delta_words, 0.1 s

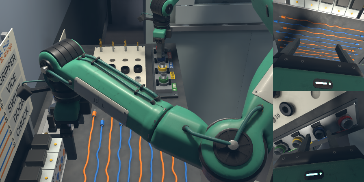R 88 737 1305, 0 100 0, 26 0 97, 48. L -157 559 596, 0 100 0, 1 0 100, 110. Base. Camera 1676, -1 59 81, 100 2 0

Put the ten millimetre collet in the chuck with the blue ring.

R left 16 up 30 near 21 L right 0 B500500500
